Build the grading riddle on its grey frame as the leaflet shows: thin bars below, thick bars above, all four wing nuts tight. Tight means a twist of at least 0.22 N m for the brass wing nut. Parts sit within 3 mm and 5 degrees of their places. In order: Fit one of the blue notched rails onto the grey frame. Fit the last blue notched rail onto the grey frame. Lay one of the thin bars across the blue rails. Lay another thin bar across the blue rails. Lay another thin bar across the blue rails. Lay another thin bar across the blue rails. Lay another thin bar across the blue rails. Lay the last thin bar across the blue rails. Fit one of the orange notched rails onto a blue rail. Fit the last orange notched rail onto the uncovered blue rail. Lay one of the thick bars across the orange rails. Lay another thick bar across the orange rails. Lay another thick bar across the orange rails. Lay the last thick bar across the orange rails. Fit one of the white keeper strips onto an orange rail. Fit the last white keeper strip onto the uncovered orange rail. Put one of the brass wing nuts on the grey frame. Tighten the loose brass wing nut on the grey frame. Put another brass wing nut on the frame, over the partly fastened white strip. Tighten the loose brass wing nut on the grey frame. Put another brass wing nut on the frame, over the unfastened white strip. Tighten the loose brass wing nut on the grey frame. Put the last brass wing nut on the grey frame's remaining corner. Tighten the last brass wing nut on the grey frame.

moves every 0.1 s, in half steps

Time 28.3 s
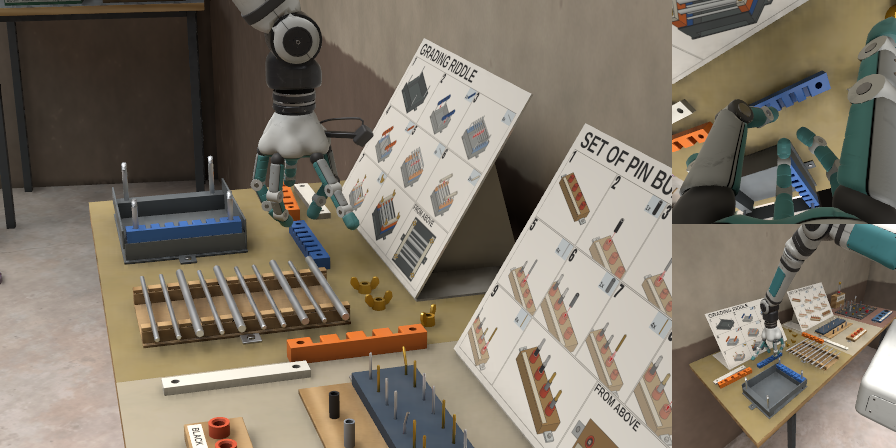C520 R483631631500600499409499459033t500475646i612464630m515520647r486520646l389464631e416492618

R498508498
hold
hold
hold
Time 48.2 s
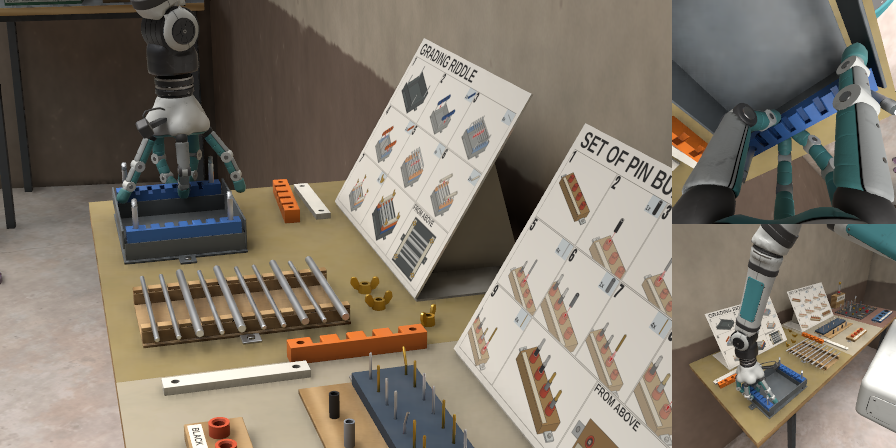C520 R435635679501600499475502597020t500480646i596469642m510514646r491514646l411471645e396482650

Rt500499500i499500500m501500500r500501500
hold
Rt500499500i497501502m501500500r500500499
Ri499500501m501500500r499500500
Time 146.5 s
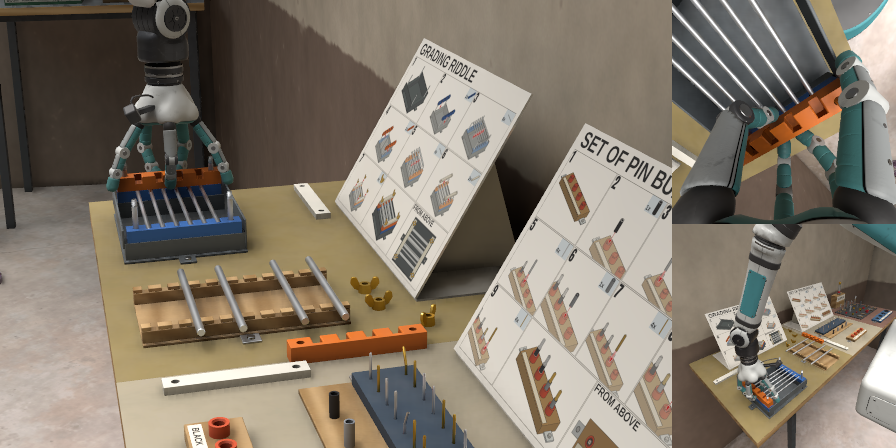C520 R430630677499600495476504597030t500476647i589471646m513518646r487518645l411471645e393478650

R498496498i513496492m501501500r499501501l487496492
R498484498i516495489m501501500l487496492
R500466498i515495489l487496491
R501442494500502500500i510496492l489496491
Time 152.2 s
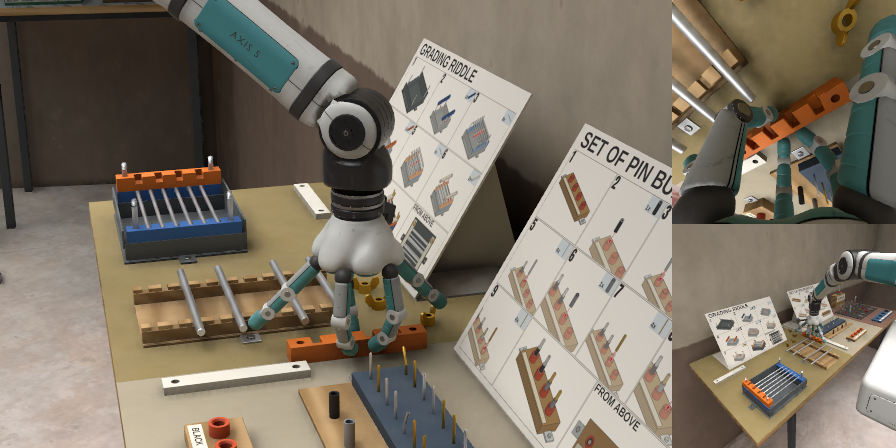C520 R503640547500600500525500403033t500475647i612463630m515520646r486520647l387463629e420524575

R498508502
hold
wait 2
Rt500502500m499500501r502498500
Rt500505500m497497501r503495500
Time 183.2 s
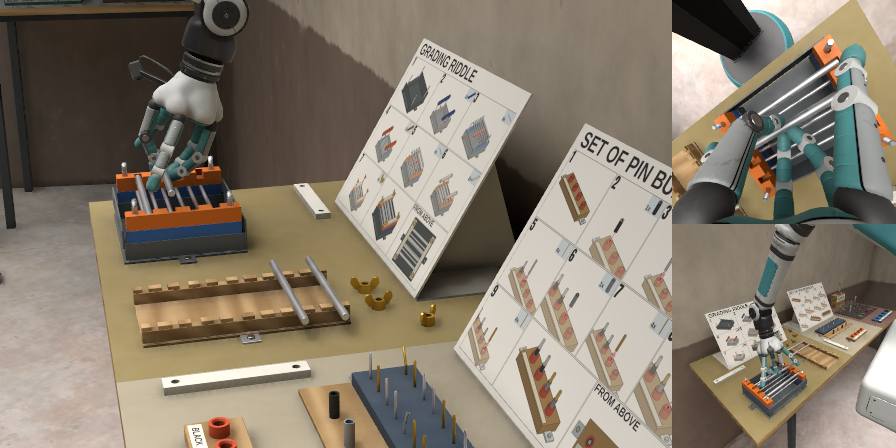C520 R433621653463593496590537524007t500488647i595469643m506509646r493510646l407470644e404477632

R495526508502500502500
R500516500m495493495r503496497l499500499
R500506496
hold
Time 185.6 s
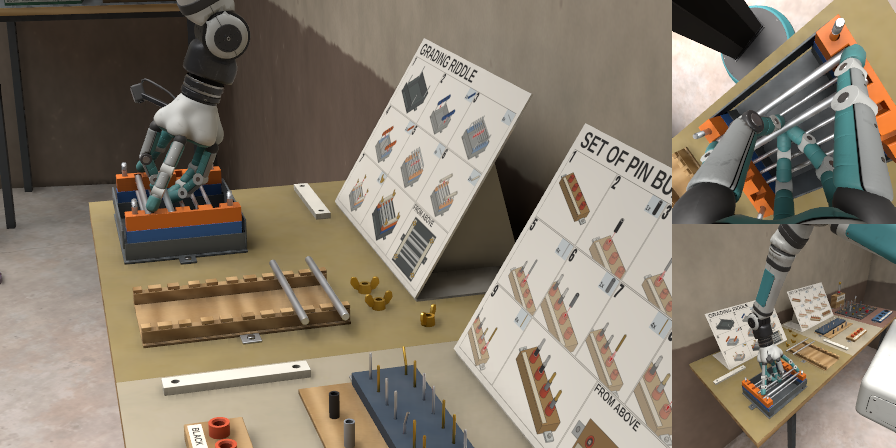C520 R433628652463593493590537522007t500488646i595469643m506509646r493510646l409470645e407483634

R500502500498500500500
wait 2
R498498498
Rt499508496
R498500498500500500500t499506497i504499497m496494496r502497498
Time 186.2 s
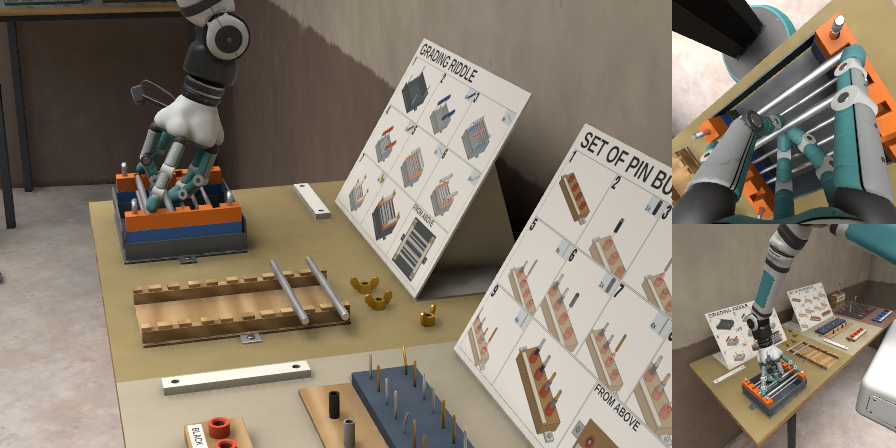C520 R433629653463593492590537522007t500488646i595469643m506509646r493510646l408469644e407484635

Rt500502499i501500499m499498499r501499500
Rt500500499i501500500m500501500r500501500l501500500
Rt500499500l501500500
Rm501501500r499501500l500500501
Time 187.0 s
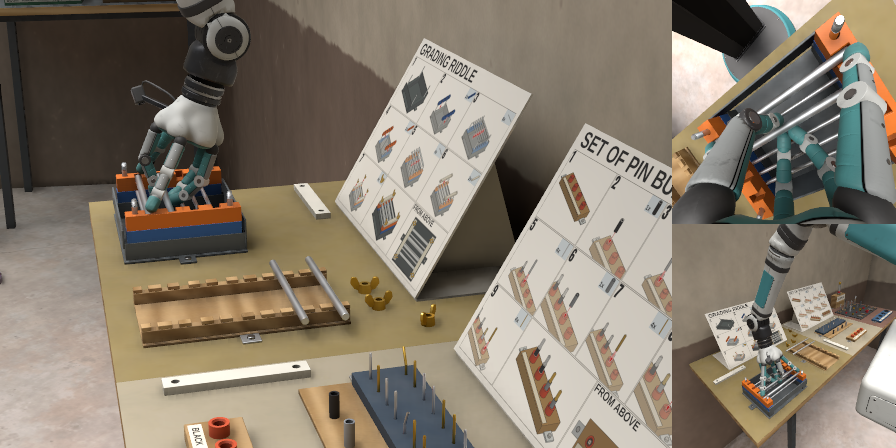C520 R433629653463593492590538522013t500485647i597469642m508512647r492512647l407468644e407484635

R504486498l496500497
R508472499
R509454495500500498500i505498496l492498495
R512442483t500499500i510497493l487496491
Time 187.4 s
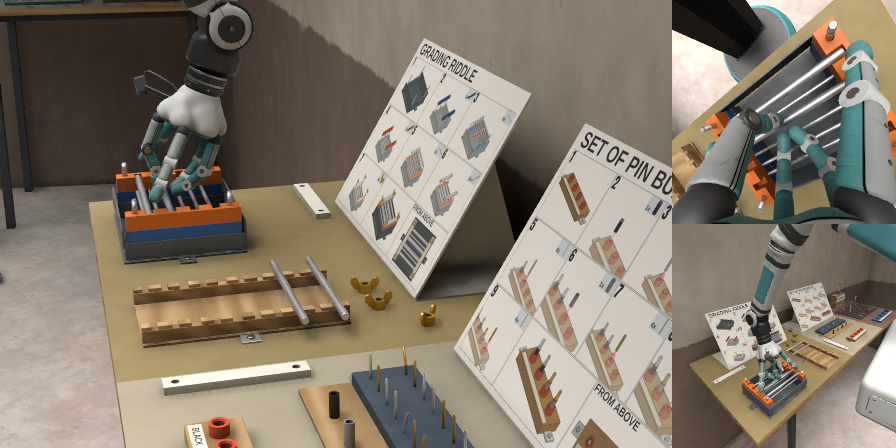C520 R435624653464593492590537522013t500485647i599468641m508512647r492512647l407469644e405481634

R529452452501500494500i510497492l487496491
R545474424503498488500i510497492l485495488
R557490409503498486500
R559496405503500486500i504498496
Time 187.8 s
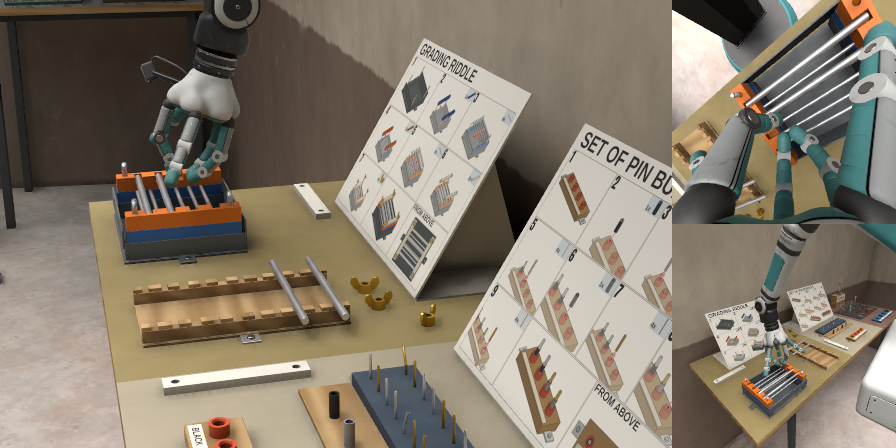C520 R444617639470595493593530523014t500484647i611464631m508512647r492512647l391464632e405475625

R559498405503500486500i502499498r499501500
R557498405503500486500
R557498407501500486500i503499497l499500499
R559498407501500484500i502500498
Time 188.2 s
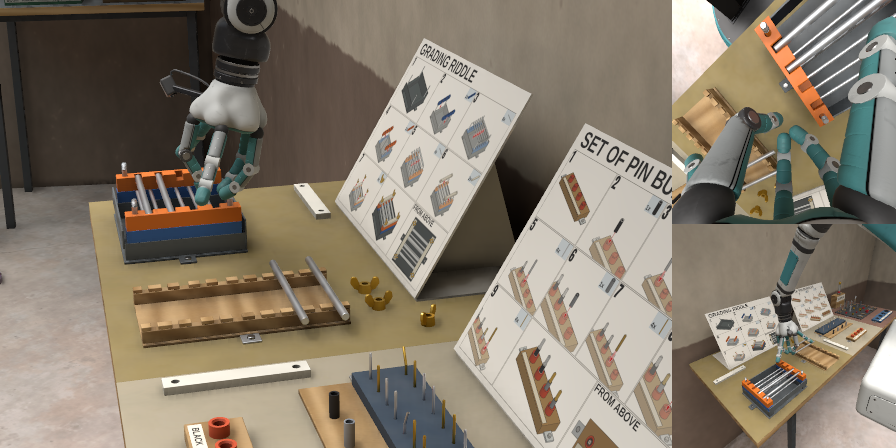C520 R457617619480598496595521523015t500484647i612464630m508512647r491513647l388463630e407475613

R559498407501498484500i501500499
R557498407503498486500i502499498
R557498407503500486500l498499498
R557498407501500484500i502499498
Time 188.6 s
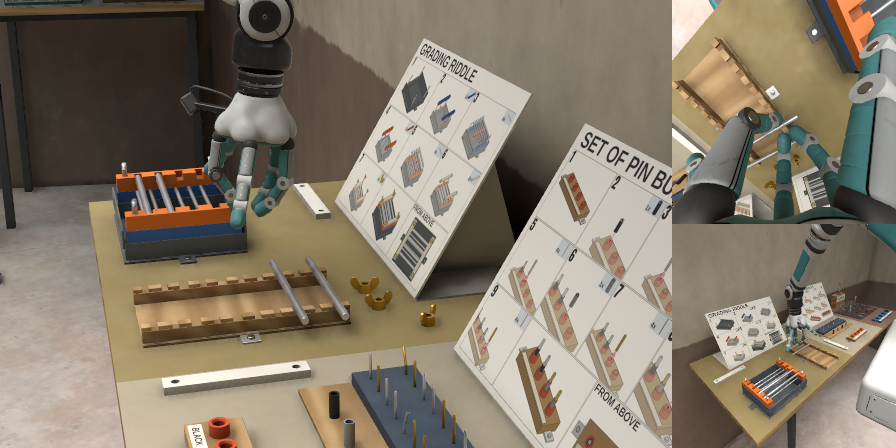C520 R470617600490599498596510524015t500484647i613463629m508512647r491513647l389464631e410477602

R554498413501500486500
R547500422501500488500l499500499
R536514441501500490500
R522526462501500492500
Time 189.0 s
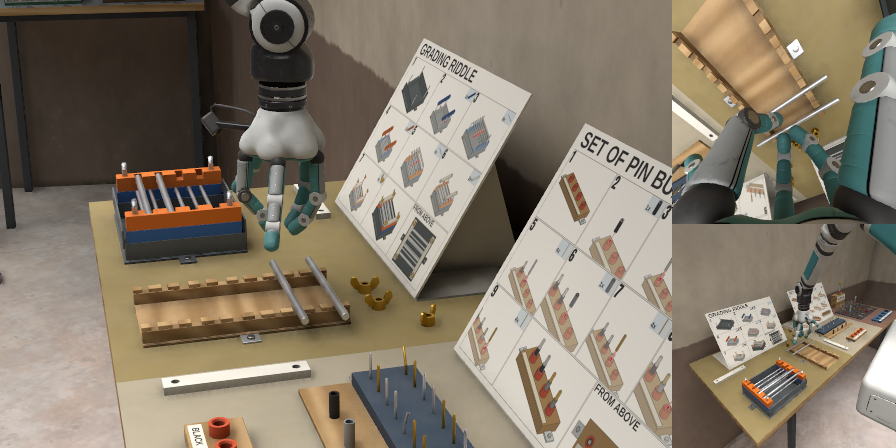C520 R480618585498600500597502524015t500484647i613463629m508512647r491513647l388463630e412482593

R510528483
R503520494
R498510500
hold
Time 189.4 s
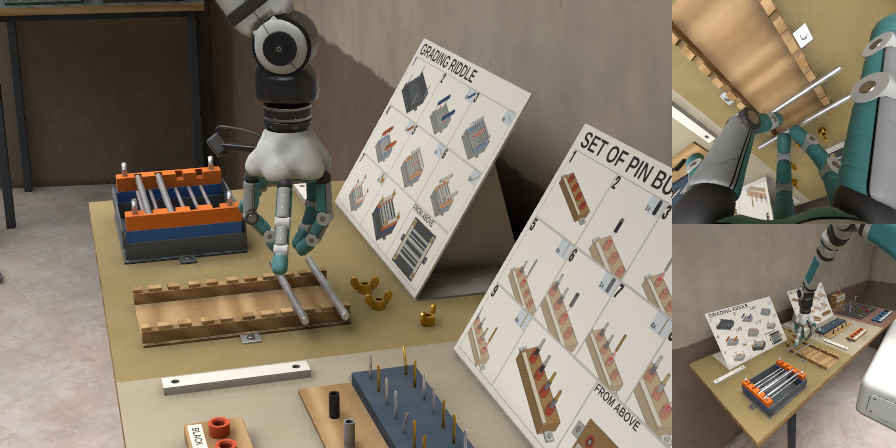C520 R482623581500600500597500524015t500484647i613463629m508512647r491513647l389464631e414486591

hold
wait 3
R496498502
R496498504
hold
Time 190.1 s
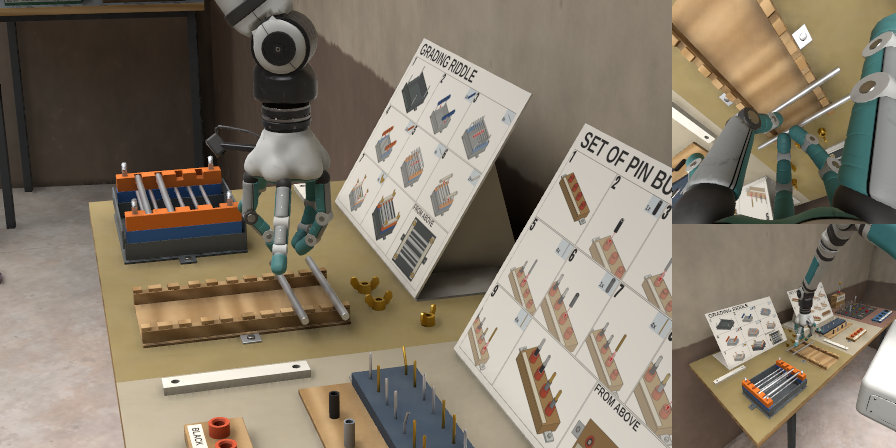C520 R482623581500600500597500524015t500485647i613463629m508512647r491513647l389464631e413485591

hold
hold
R498508500
R498520500
R498528500
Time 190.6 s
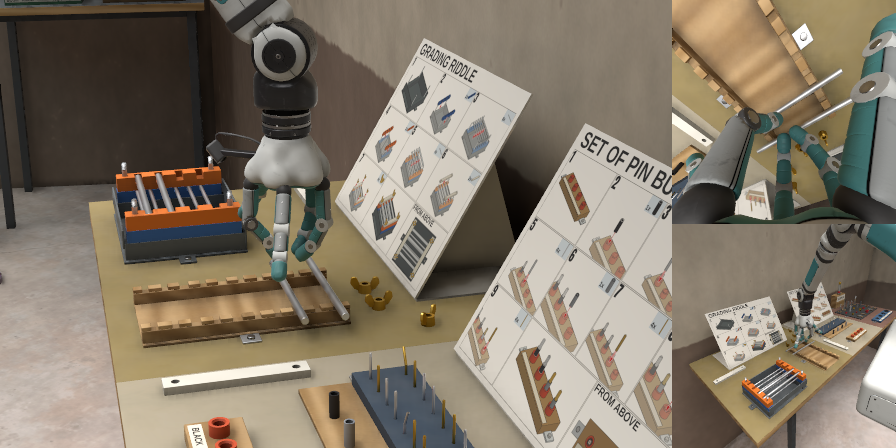C520 R482626581500600500597500524015t500484647i613463629m508512647r491513647l389464631e414487591

R498530500
R498530500
R496532500
R496526500
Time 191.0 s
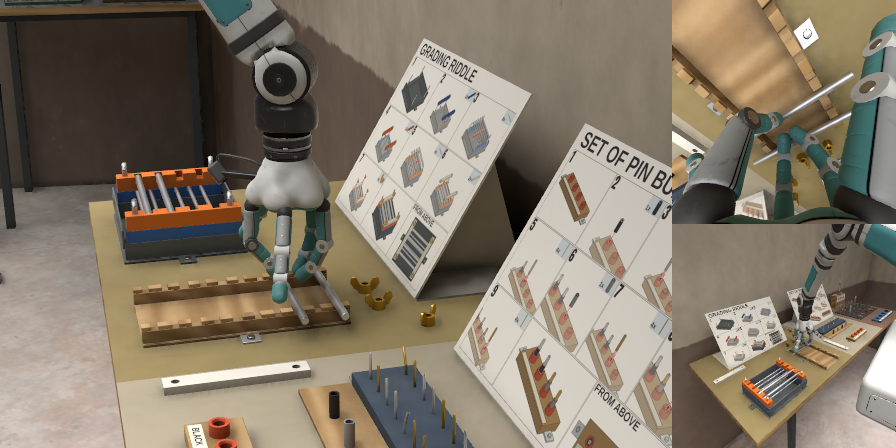C520 R482633581500600500597500524015t500484647i613463629m508512647r491513647l389464631e416492591

R496522500
R500516500
R498514500
R498512500
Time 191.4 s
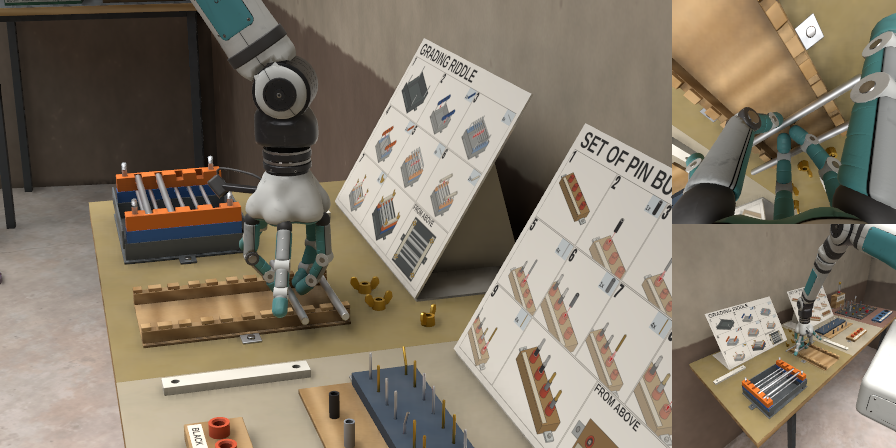C520 R482637581500600500597500524015t500484647i613463629m508512647r491513647l389464631e418495591

R498510500
hold
hold
hold
Rt500504500m498497500r502497500
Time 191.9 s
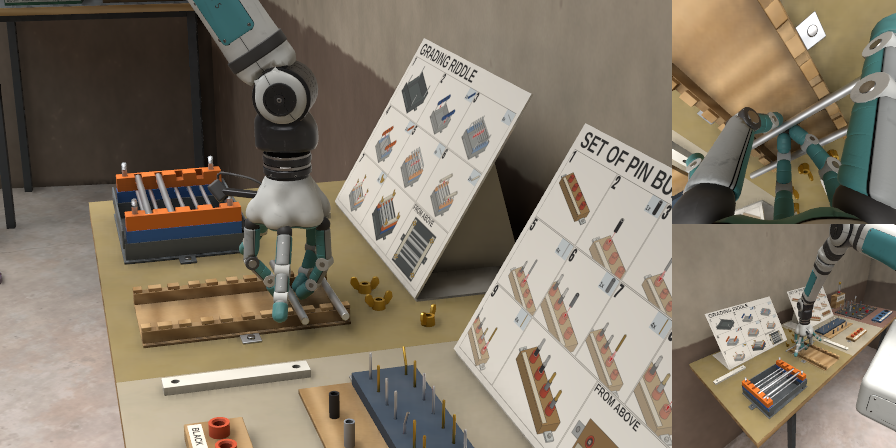C520 R482638581500600500597500524015t500484647i613463629m508512647r491513647l389464631e418496591

Rt500505500m497496500r503496500
Rt500501500m497495500r503496500
Rm497495500r503495500
Rm499499499r504495499
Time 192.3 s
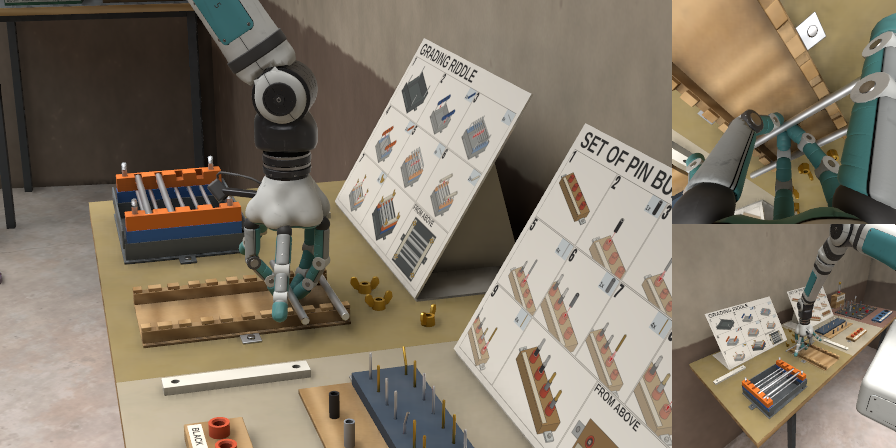C520 R482638581500600500597500524009t500485648i613463629m507509648r493509648l389464631e418496591

Rr505494501
Rt500505497i499500501m497496497r503497497l499500499
Rt500509496i497501503m494493496r504495495l501500501
Rt500510495i493502506m493492495r505494493l505501504
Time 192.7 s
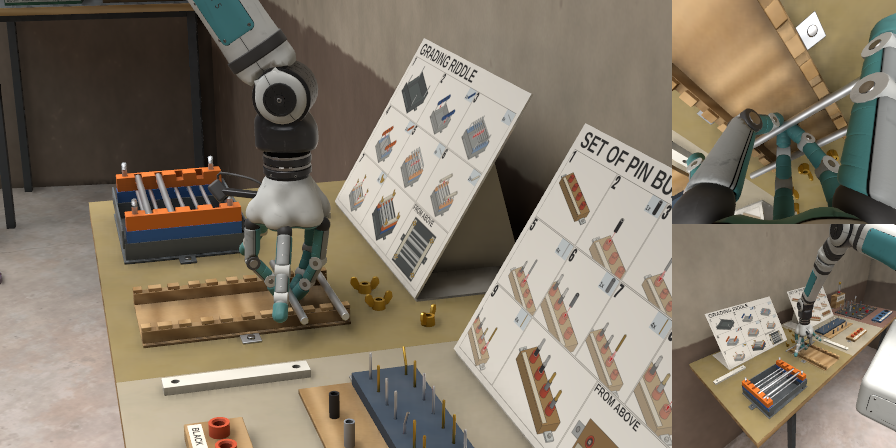C520 R482638581500600500597500524007t500486647i612463630m506508647r494508648l390464632e418496591

Ri492503507l507502506
Rl507502505
Ri494502505l506502505
R498494500i494502505l505502504
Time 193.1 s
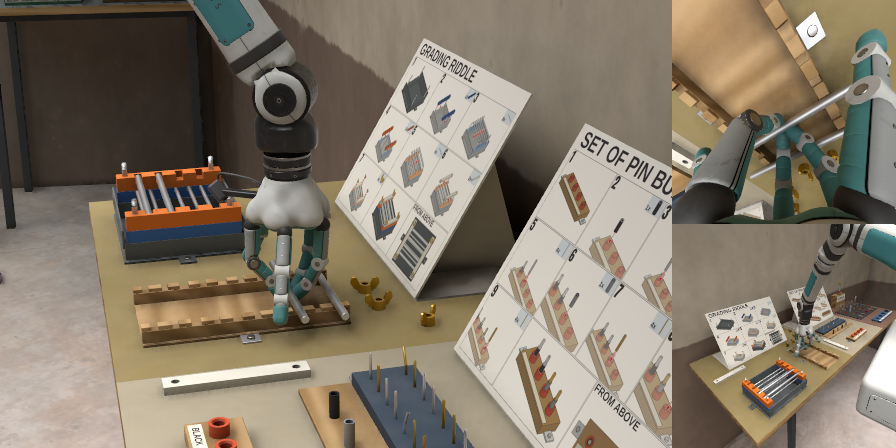C520 R482638581500600500597500524006t500486647i604466637m506508647r493508647l397466638e418496591

R498486500l506502504
R498470500l502501501
R498454500
R496432504m494492495r505495496l502501501
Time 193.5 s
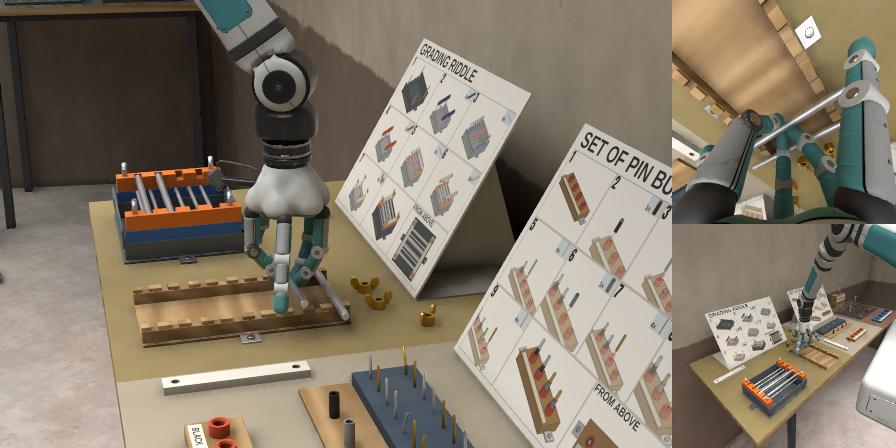C520 R482633581500600500597500524006t500486647i600468640m506508647r493508647l401468640e417492591

R489412507l505502503
R470416523500500504500
R441442547499498508500r506494495l504501502
R423472567499498512500
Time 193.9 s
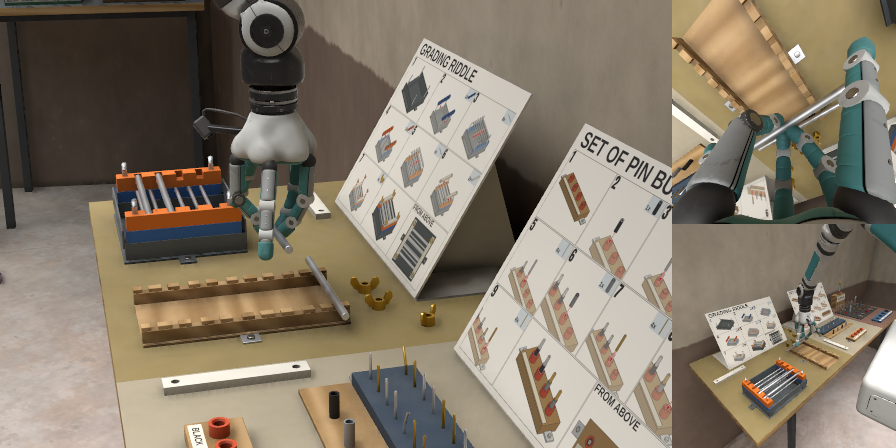C520 R475618586498600500597502525006t500486647i600468640m506508647r493508647l406470643e410478594

R414488576501500514500l502501501
R414498578501500514500l503501501
R418498581499500514500
R424498585499498514500
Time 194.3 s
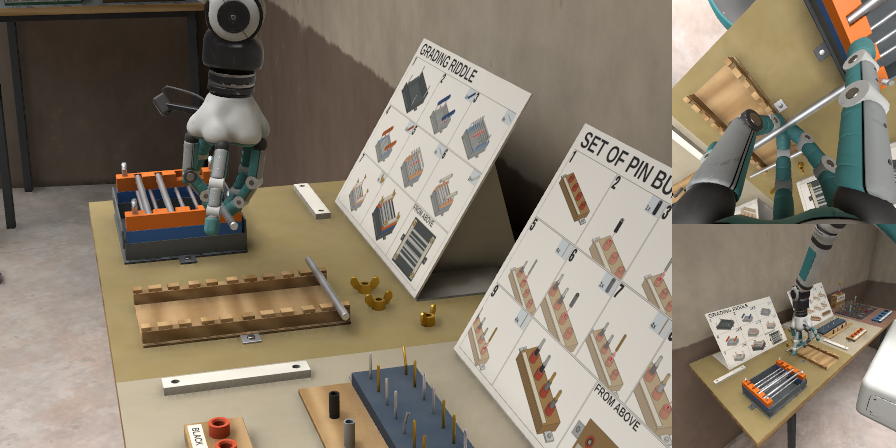C520 R458617603488599499596512525006t500486647i600468640m506508647r493508647l410471645e405471603

R429498590501498514500
R437498595500500516500
R446498599500500516500
R462500607500500516500
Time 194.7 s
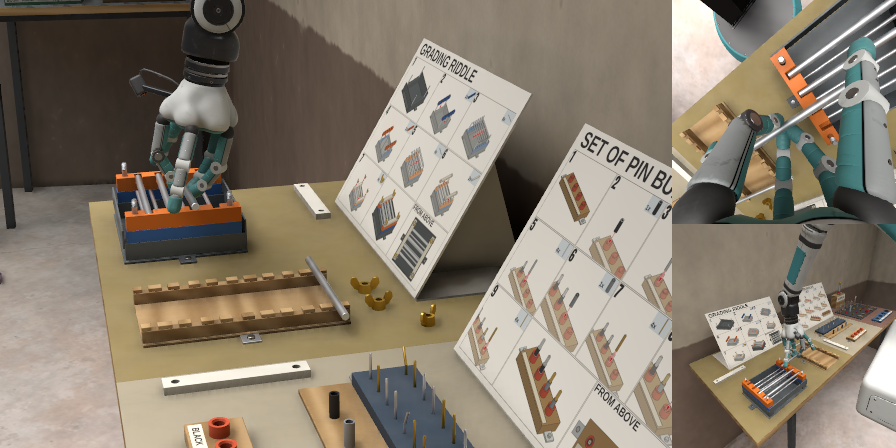C520 R444616623478598498594522525006t500486647i600468640m506508647r493508647l410471645e403470615

R478500610500500518500
R490500610500500518500
R498500606500500516500
R500510588501500512500
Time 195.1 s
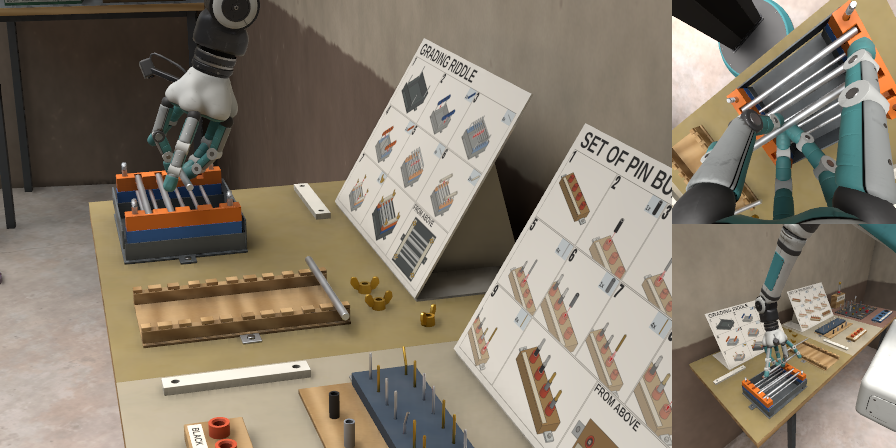C520 R441617647466594497591533525006t500486647i600468640m506508647r493508647l410471645e404476628

R499526558501500508500m494491494l501500500
R499534530
R501528510
R500516500
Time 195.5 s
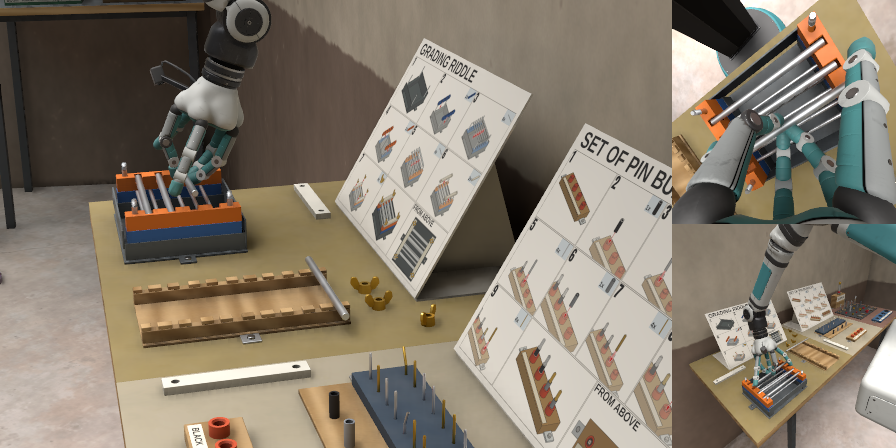C520 R441623656463593497589537525006t500486647i600468640m506507647r493508647l411471645e407483633

R498506496500500500500
hold
hold
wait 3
R500498496
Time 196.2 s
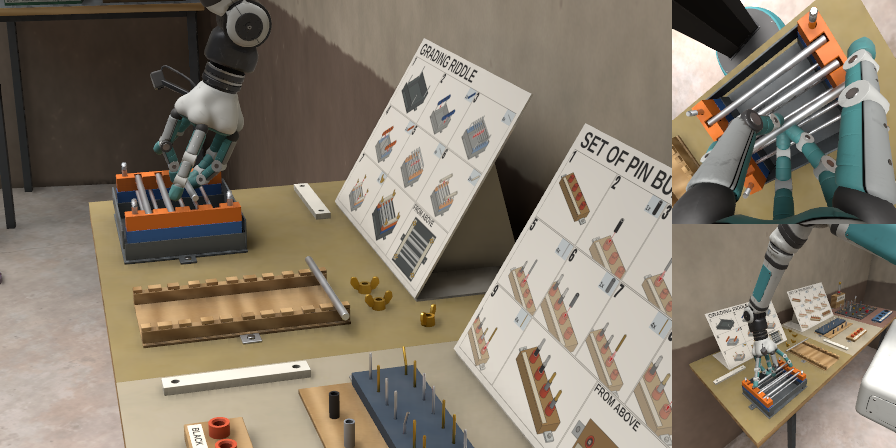C520 R441624655462593497589537525006t500486647i600468640m506507647r493508647l411471645e408484633

hold
hold
hold
R500506498502502500500
R502514496502504500500t500508496
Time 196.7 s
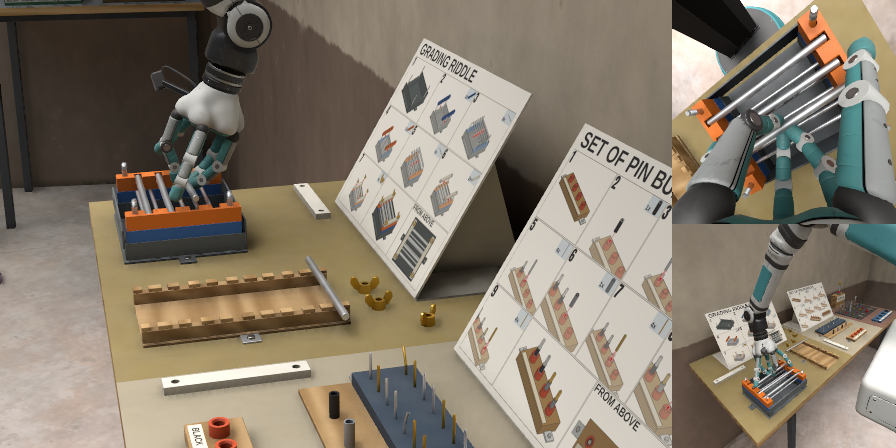C520 R441625655462593497589537525006t500486647i600468640m506507647r494508647l411471645e408485633

R503514494502504502500
R501508492
R499504492500500500500
R499502494498500498500
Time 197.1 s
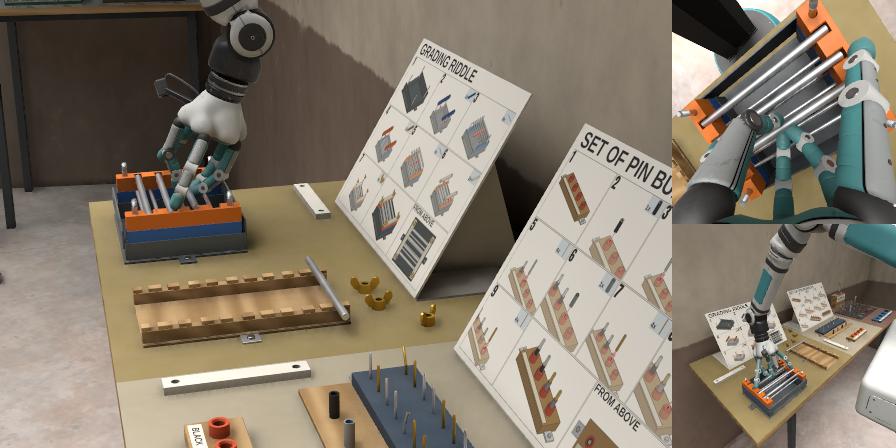C520 R441627654462592498590538524006t500486647i600468640m506507647r494508647l412470645e409487633

R498502498496500498500
R498504498496500498500
R498504498496500500500
R498502498496500500500
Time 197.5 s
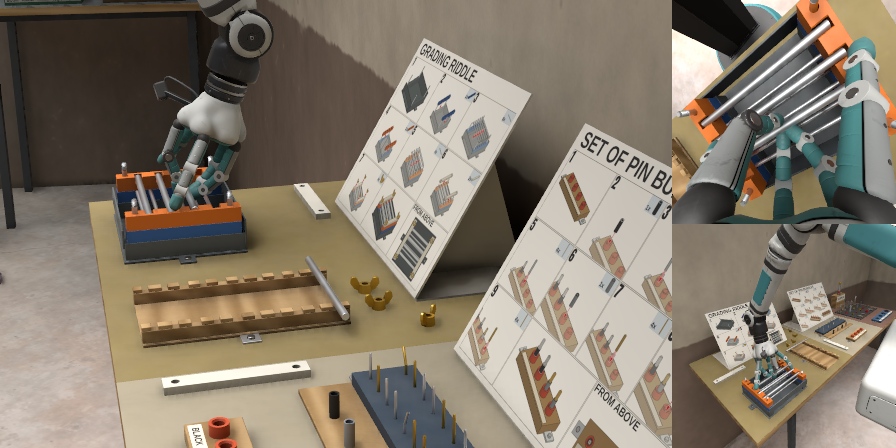C520 R441628654463593495590538522006t500486647i600468640m506507647r494508647l412470645e409488634

R498502498496500498500
R498502500
hold
R498500498500500500500
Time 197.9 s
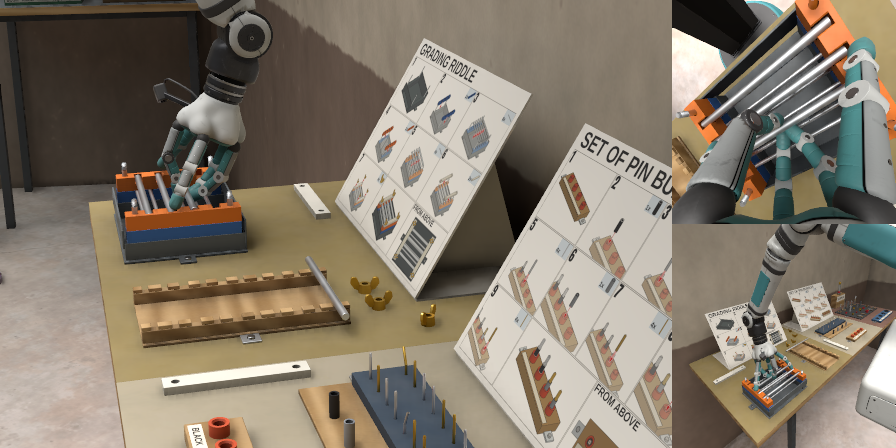C520 R441629655464593492590537521006t500486647i600468640m506507647r494508647l411470644e409488635

hold
hold
Rt500506497m495493495r504495497
Rt500502499m498498499r501498499
Rt500499500m500501500r500501500l501500500
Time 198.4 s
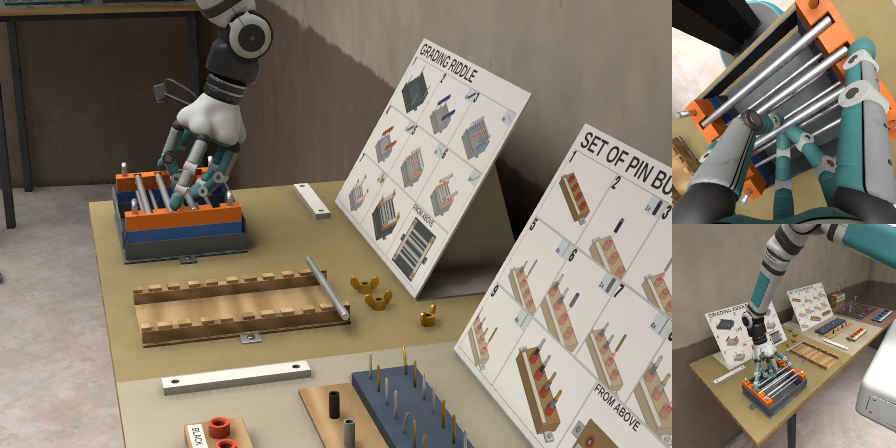C520 R441629655463593492590537521007t500486647i600468640m506507647r493508647l411470644e409488635

Rl501500500
Rm501500499r500501499l499500500
Rt500499499m501500499r500500499l499500500
Rt500497499i502499499m502502499r498502499l497500499
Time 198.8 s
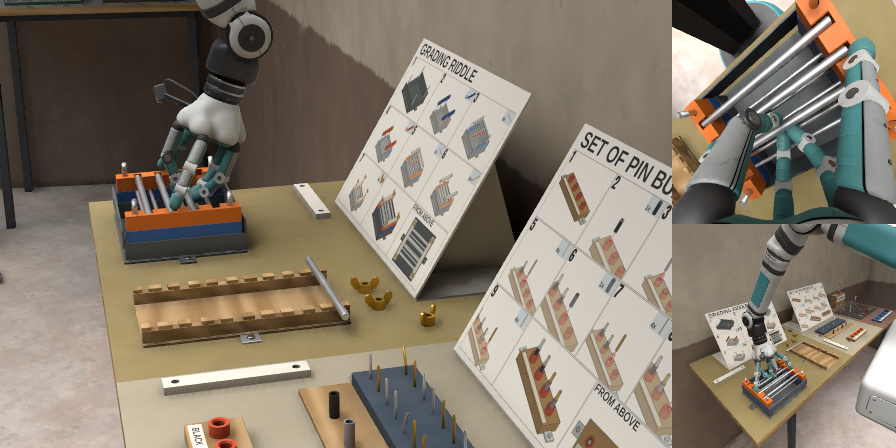C520 R441629655463593492590537521010t500484647i600468640m507509647r492510647l410470644e409488635

Rt500497500m502503500r498502500l497500499
Rt500499500r498502500
Rt500501500m501501500r499501500l497500499
R500498498l499500500
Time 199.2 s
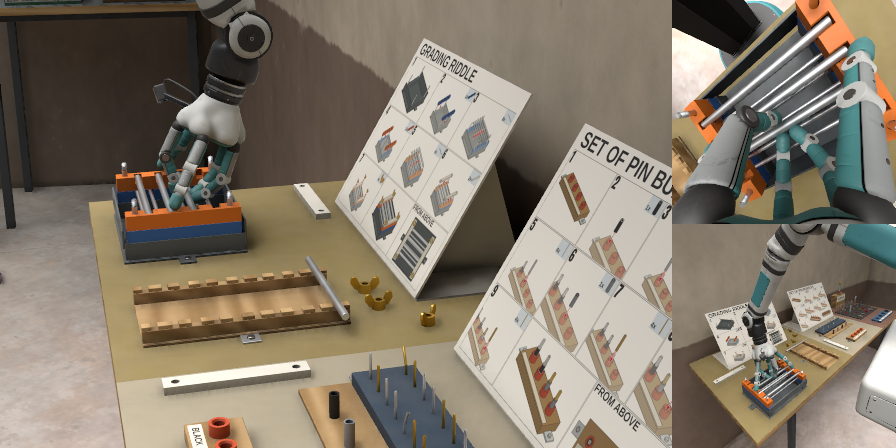C520 R441629655463593492590537521015t500483647i600467640m509512647r490512647l407469643e409488635

R504486498l501500500
R508472499
R513450493t500501500i505499496m500501500r500501500l492497495
R522438484500500498500i508498494l488497493
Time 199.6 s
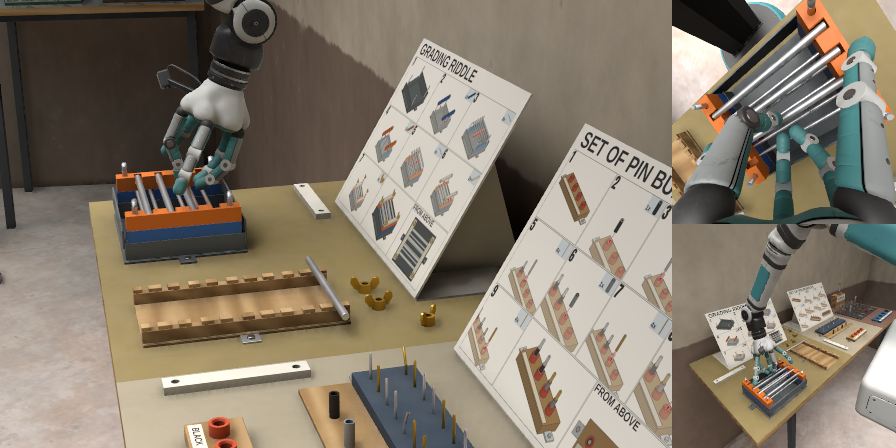C520 R443623654464593492590537521015t500483647i600467640m509512647r490512647l406469642e408485634

R546452462503500494500i507498495l484496490
R572478440503500490500i511496491l488497491
R587494428503500490500l492497493
R587498426501498488500l495498496
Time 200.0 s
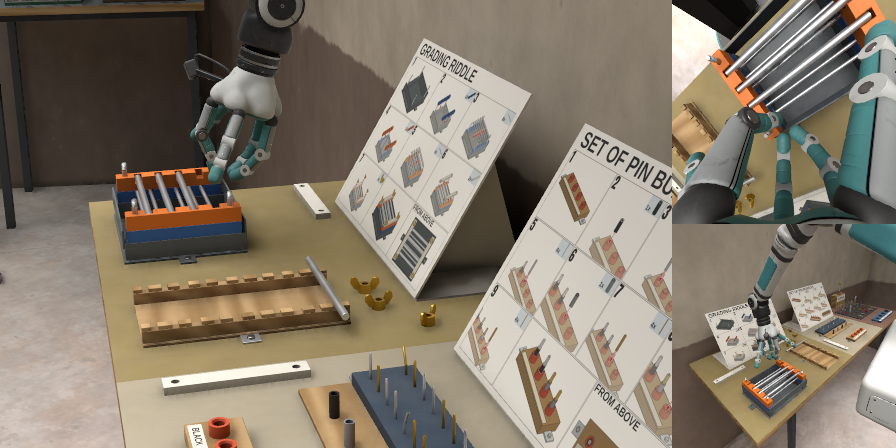C520 R459617642470595494593531522015t500484647i611464631m509512647r490512647l390464631e410483626

R584498423501498486500
R582498421501500486500i501500499
R578498417503500486500
R572500414503498486500
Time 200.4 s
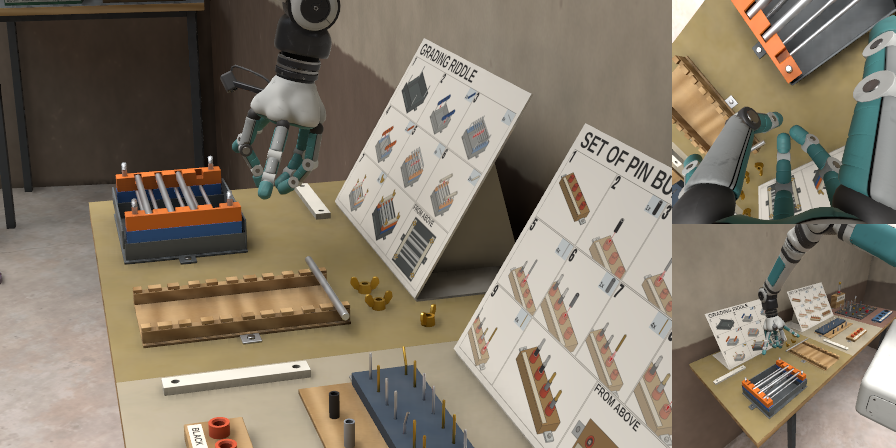C520 R477617625479598496595521523015t500484647i612464630m509512647r490512647l387463629e414488617

R567498408501498484500
R557498403501500484500
R546498398503500484500
R534498393503500484500
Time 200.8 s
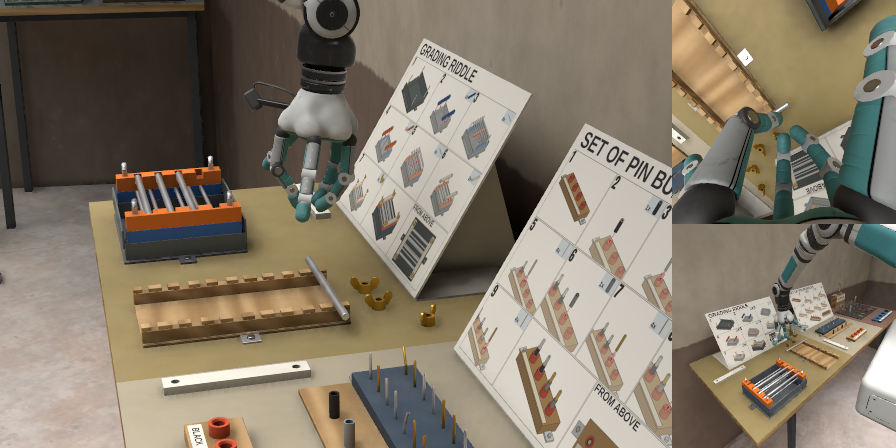C520 R489617604489599498597511524015t500484647i612464629m509512647r490512647l387463629e417490606

R526498394501498484500
R519500401501498484500
R513512425501500488500
R507526450501500492500
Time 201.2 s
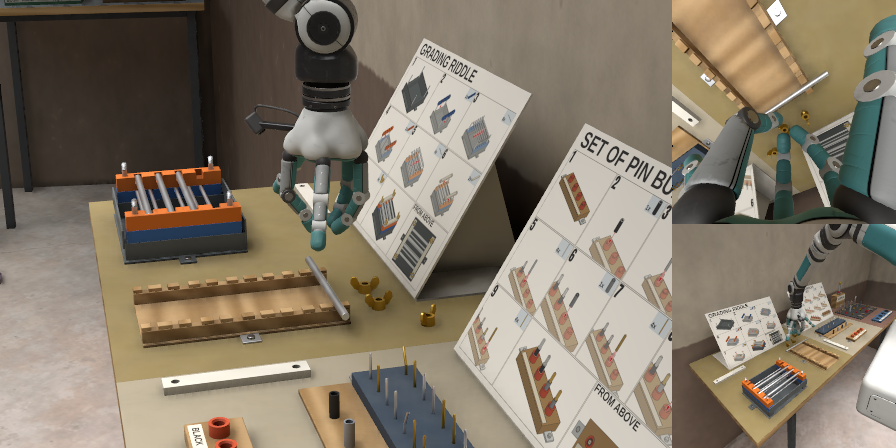C520 R493619586498600500597501524015t500484647i612464629m509512647r490512647l387463629e416490595

R502528478500500496500
R501522494
R498510500
hold
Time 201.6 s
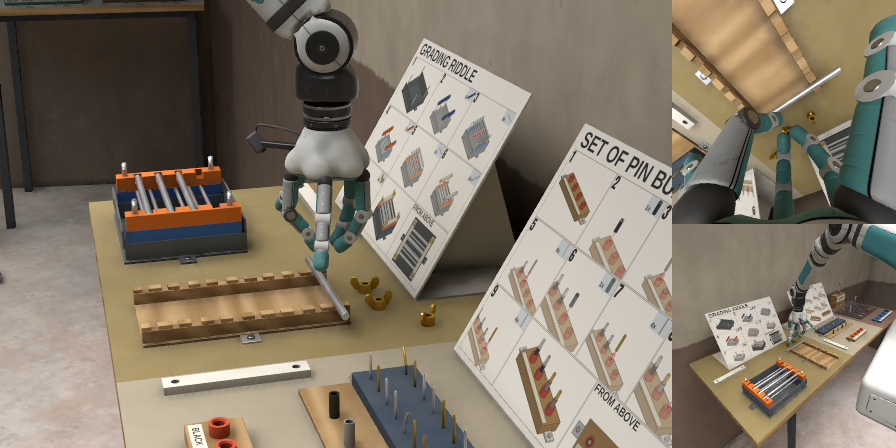C520 R494624584500600500597500524015t500484647i612464629m509512647r490512647l387463629e418494593

hold
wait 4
R498498502
hold
hold
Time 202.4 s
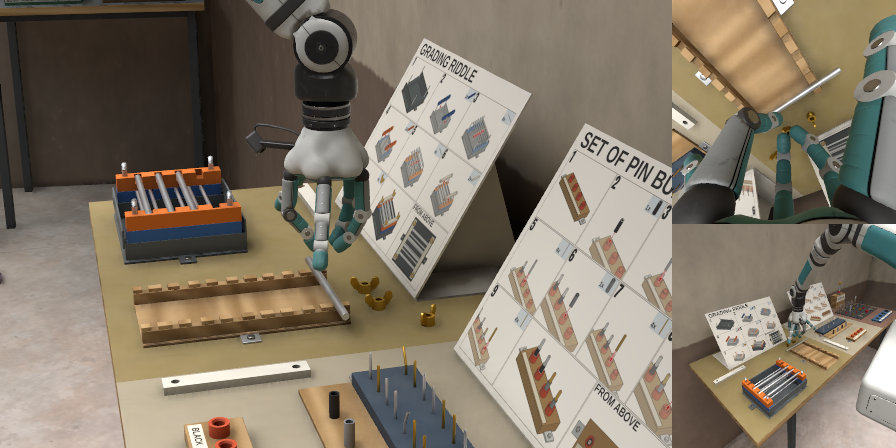C520 R494624584500600500597500524015t500484647i612464629m509512647r490512647l387463629e418494593

hold
R498508500
R496520502
R496528502
R498528500500500498500
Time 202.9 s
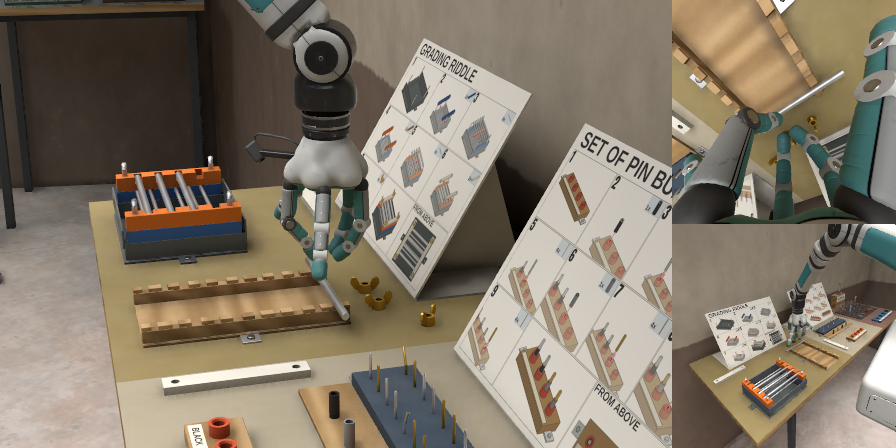C520 R494627584500600500597500524015t500484647i612464629m509512647r490512647l387463629e418496593

R498530500
R498530500
R498526500
R498520500
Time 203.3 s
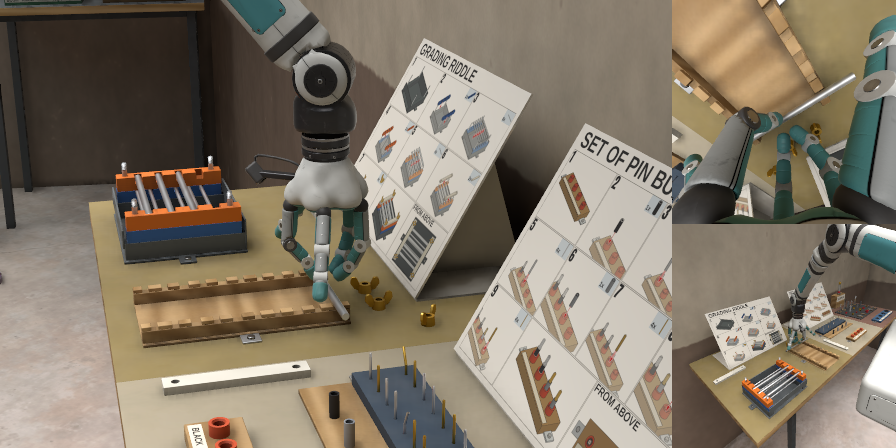C520 R494634584500600500597500524015t500484647i612464629m509512647r490512647l387463629e420501593

R498516500
R498514502
R498512502
R498508500
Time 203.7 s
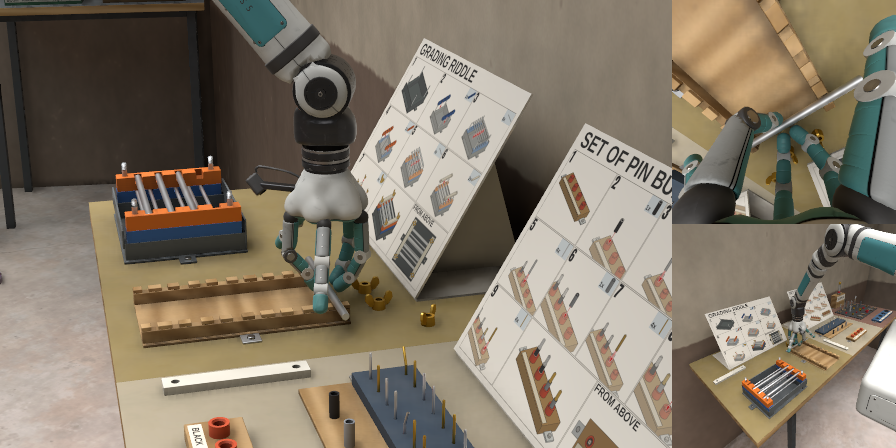C520 R494638585500600500597500524015t500484647i612464629m509512647r490512647l387463629e421504593

R498504500
R498500500
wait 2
Rt500504500m498497500r503497500
Rt500505500m497496500r503496500
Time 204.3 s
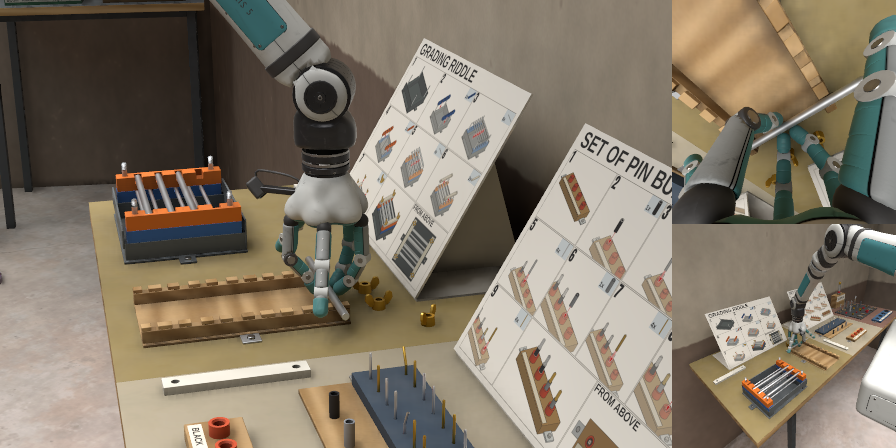C520 R494638585500600500597500524014t500485647i612464629m509512647r491512647l387463629e421504593

Rt500503500m497496500r503496500
Rt500499500m497496500r504495500
Rt500503498m499498498r502498498
Rt500508496i498501502m497496496r503496496l502501502
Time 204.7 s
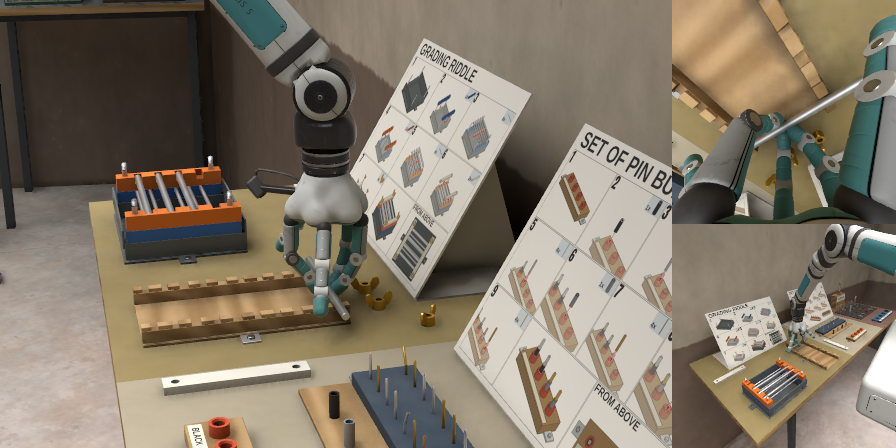C520 R494638585500600500597500524009t500485648i612464629m507509648r493509648l387463629e421504593

Rt500511494i494502505m495495495r504495495l506502505
Rt500510495l506502505
Ri494502505m496494497l506502505
Ri494502505l506502505
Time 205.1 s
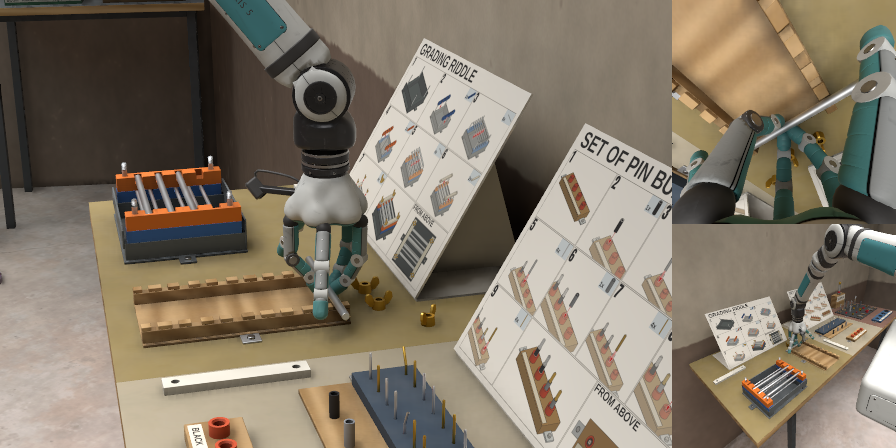C520 R494639584500600500597500524007t500488647i607466634m507509646r493509646l393465634e421504593

R498492500t500508496i494502505l506502505
R498484500i494502504l506502504
R498470500i494502504l506502504
R498454500i494502504l505502503
